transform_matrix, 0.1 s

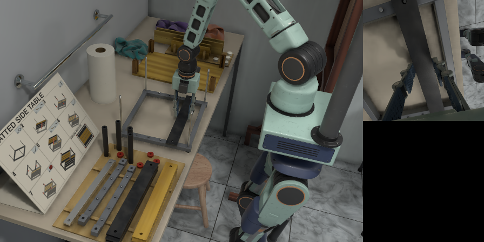R 408 -167 49, 0 0 -100, -100 -1 0, 43. Camera 135 1094 1049, 17 -76 -63, -96 -27 7
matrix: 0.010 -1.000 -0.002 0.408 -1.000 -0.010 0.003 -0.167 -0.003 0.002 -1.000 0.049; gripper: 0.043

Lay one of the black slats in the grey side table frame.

matrix: 0.010 -1.000 -0.003 0.408 -1.000 -0.010 0.003 -0.166 -0.003 0.003 -1.000 0.046; gripper: 0.037
